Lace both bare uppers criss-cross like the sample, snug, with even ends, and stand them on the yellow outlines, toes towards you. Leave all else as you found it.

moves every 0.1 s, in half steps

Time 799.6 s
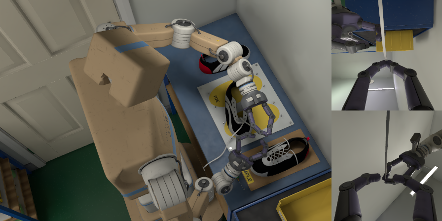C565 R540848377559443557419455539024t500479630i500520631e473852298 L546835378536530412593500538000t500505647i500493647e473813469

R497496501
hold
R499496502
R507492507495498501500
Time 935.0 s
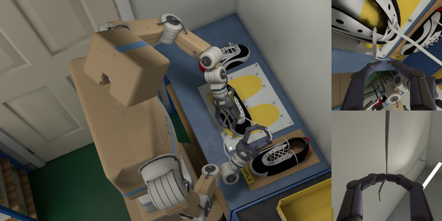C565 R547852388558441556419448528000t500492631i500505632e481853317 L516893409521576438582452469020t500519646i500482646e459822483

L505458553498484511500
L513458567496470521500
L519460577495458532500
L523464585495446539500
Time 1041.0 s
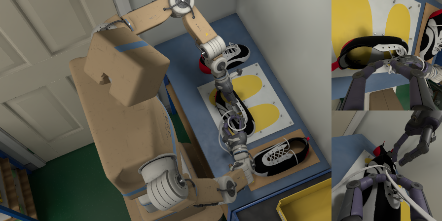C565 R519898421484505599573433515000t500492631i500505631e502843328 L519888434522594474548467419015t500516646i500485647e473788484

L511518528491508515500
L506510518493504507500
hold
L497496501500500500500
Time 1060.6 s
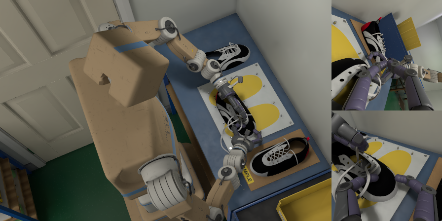C565 R538904409534547581589512456034t500474630i500525631e491850305 L531884415555519418474411462000t500506647i500495648e453828483

L503478488490502478500t500483491i500524486
L503478488489502479500t500482490i500527484
L502480489491500480500t500480489i500529482
L504478490490500482500t500479488i500531481
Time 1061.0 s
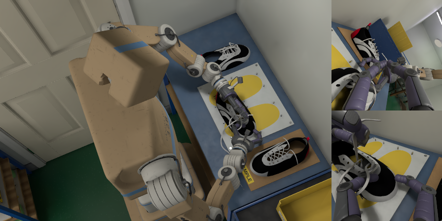C565 R538904409534547581589512456034t500474630i500525631e491850306 L532880413555507417462413468000t500506647i500495647e452833477

L505478491490502482500
L502480492491502485500
L501480494491502488500
L500482493490504489500
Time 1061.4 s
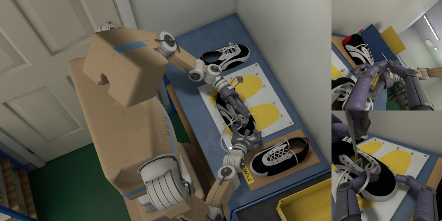C565 R538904409534548581589512455033t500475630i500525631e491850306 L533875412554494416451417474000t500506647i500495647e452836471

L502484492489504491500
R500506500 L505486491490504494500
Rt500496502 L508502498500500500500
Rt500495502 L508510498504498505500
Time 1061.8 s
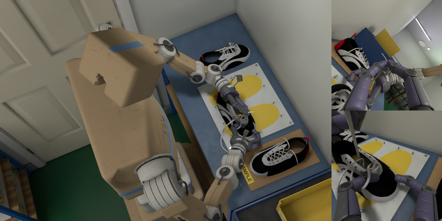C565 R537904409535547581589511455032t500476629i500525631e491850306 L532872412552487416446419479000t500506647i500495647e453838466

hold
hold
Rt500497503
L503498499500500500500
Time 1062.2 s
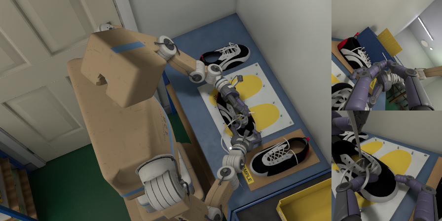C565 R537904409534548581589512455034t500474629i500525631e491850306 L533873412553489416447418477000t500506647i500495647e452838468

L499494502
L496488502
Rt500498503 L491484504
L487488502
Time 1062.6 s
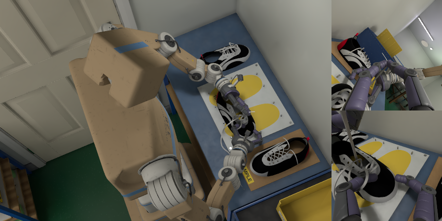C565 R538904409534547581589513456036t500472630i500525631e491850305 L533872413553489416447418477000t500506647i500495647e451836472

Rt500500503
Rt500500502 L496496500
hold
hold
L497496501502502504500
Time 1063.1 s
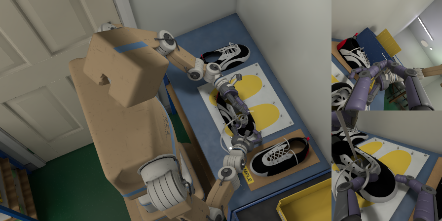C565 R538904409534547581589512456034t500474630i500525631e491850305 L532871413553489416447418477000t500506647i500495647e451836473

R499506502 L498496503507504507500
L499494506513508513500
R499504502 L499494506517510518500
L499496506521508520500
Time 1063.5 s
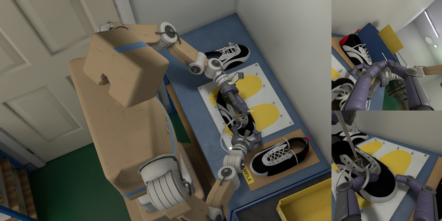C565 R538904409534547581589512456034t500474630i500525631e491850305 L532871414550500413453416473000t500506647i500495647e453829481

L499498506526504523500
L497498505533502527500
Rt500499501 L497498505540500531500
L497500505541498532500
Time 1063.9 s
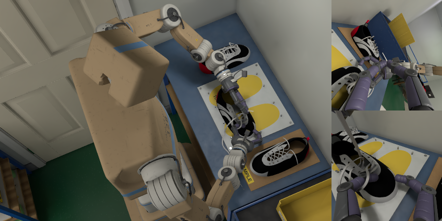C565 R538904409534548581589512456034t500474630i500525631e491850305 L532872415546528416468417455000t500506647i500495647e459813490

Rt500500501 L498502503540498531500
L497500501529498522500
L497498501517500510500
hold
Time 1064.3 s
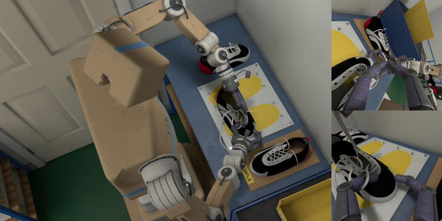C565 R538904409534547581589512456034t500474630i500525631e491850305 L531873416541551425481424438000t500506647i500495647e464801492

hold
hold
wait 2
Rt500499502
R496502500
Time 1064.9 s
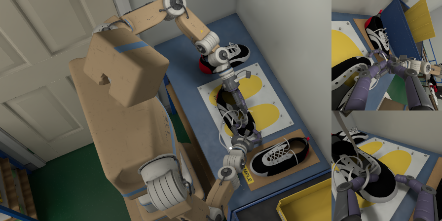C565 R538904409534548581589512456034t500475630i500525631e491850305 L531873416541552425481425437000t500506647i500495647e464801492

R489500498
R482498498
R473496498
R470494496
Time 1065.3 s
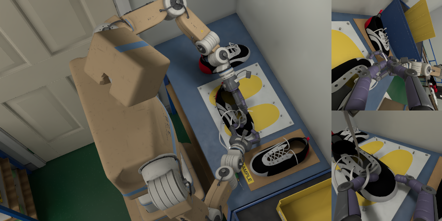C565 R535904409534548581589512455034t500474631i500525631e489850304 L531873416541552425481425437000t500506647i500495647e464801492

R471490494t500499500
R476484490t500500499
R482474484
R489470479t500501499
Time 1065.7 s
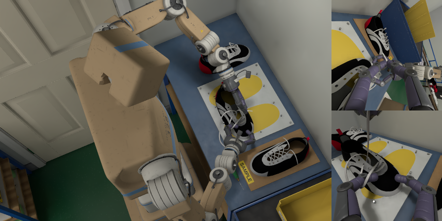C565 R530901407535548581589511455034t500474631i500525631e486850300 L531873416541552425481425437000t500506647i500495647e464801492

R494474482t500501499
R497482489 L498498499
R499490495
hold
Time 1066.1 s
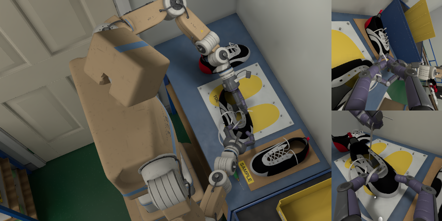C565 R530898405535548581589511455034t500475630i500525631e485850297 L531873416541552425481425437000t500506647i500495647e464801492

R497496498
hold
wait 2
Rt500491501i500510503
R500498500t500484510i500519515
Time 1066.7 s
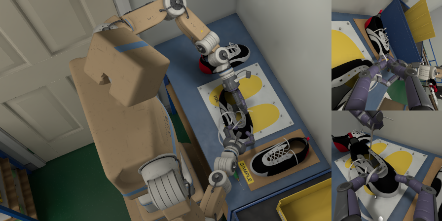C565 R529898405535548581589511455037t500473630i500526631e485850297 L531873416541552425481425437000t500506647i500495647e464801492

R503498499t500464514i500532515
R504498500t500469512
R505498499499498502500t500482506i500516503
R507498500497498501500t500498501
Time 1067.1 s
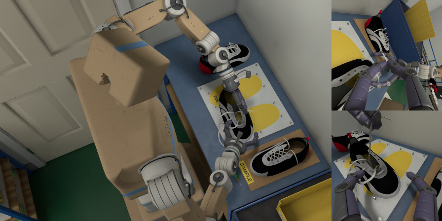C565 R530898405534548581589512456103t500438646i500557647e486849297 L531873416541552425481425437000t500506647i500495647e464801492

R507498500497498501500t500502500
R504500500
R505500499499498502500t500499500
R505498499
